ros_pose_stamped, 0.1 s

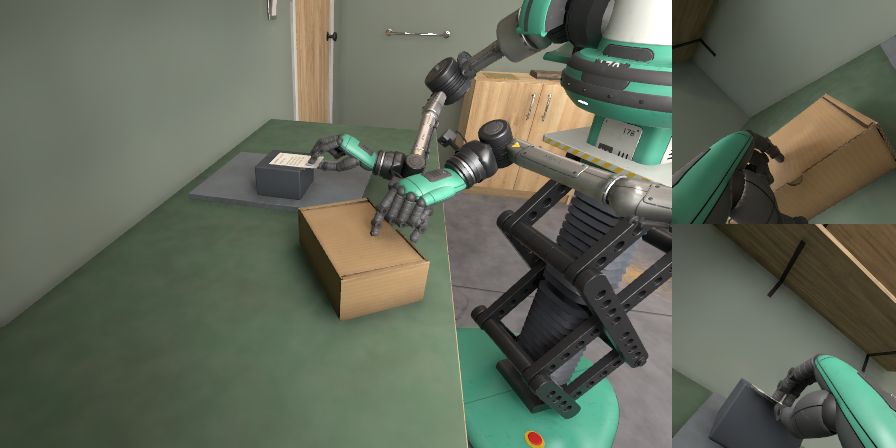R 542 -300 89, 78 -40 -47, 41 -24 88, 0, tips 15 46 122, 24 59 125, 6 60 125, -10 42 57, -22 42 52. L 478 9 76, 34 2 -94, -94 -6 -34, 47, tips 15 -4 124, 15 -89 126, 6 -44 74, -10 -40 66, -22 -39 59. Base. Camera 747 515 425, -26 -82 -51, -96 29 2
right_pose: {position: {x: 0.5422, y: -0.3002, z: 0.0886}, orientation: {x: 0.738, y: 0.437, z: 0.273, w: 0.436}}
right_gripper: {position: 0.0000}
right_thumb: {thumb_x: 0.0153, thumb_y: 0.0457, thumb_z: 0.1225}
right_index: {index_x: 0.0236, index_y: 0.0593, index_z: 0.1253}
right_middle: {middle_x: 0.0058, middle_y: 0.0604, middle_z: 0.1247}
right_ring: {ring_x: -0.0104, ring_y: 0.0421, ring_z: 0.0569}
right_little: {little_x: -0.0219, little_y: 0.0416, little_z: 0.0517}
left_pose: {position: {x: 0.4780, y: 0.0085, z: 0.0762}, orientation: {x: -0.719, y: 0.673, z: -0.119, w: 0.125}}
left_gripper: {position: 0.0474}
left_thumb: {thumb_x: 0.0146, thumb_y: -0.0040, thumb_z: 0.1244}
left_index: {index_x: 0.0149, index_y: -0.0893, index_z: 0.1258}
left_middle: {middle_x: 0.0062, middle_y: -0.0435, middle_z: 0.0741}
left_ring: {ring_x: -0.0098, ring_y: -0.0399, ring_z: 0.0660}
left_little: {little_x: -0.0217, little_y: -0.0391, little_z: 0.0591}
base: {forward: 0.0000, left: 0.0000, turn_left: 0.000}

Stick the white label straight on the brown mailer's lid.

right_pose: {position: {x: 0.5420, y: -0.3002, z: 0.0869}, orientation: {x: 0.739, y: 0.438, z: 0.271, w: 0.434}}
right_thumb: {thumb_x: 0.0164, thumb_y: 0.0543, thumb_z: 0.1189}
right_index: {index_x: 0.0225, index_y: 0.0526, index_z: 0.1232}
right_middle: {middle_x: 0.0055, middle_y: 0.0537, middle_z: 0.1219}
right_ring: {ring_x: -0.0104, ring_y: 0.0426, ring_z: 0.0561}
right_little: {little_x: -0.0218, little_y: 0.0415, little_z: 0.0508}
left_pose: {position: {x: 0.4784, y: 0.0085, z: 0.0756}, orientation: {x: -0.720, y: 0.673, z: -0.118, w: 0.124}}
left_gripper: {position: 0.0470}
left_thumb: {thumb_x: 0.0146, thumb_y: -0.0049, thumb_z: 0.1244}
left_index: {index_x: 0.0149, index_y: -0.0893, index_z: 0.1248}
left_middle: {middle_x: 0.0062, middle_y: -0.0436, middle_z: 0.0734}
left_ring: {ring_x: -0.0099, ring_y: -0.0400, ring_z: 0.0655}
left_little: {little_x: -0.0215, little_y: -0.0391, little_z: 0.0591}
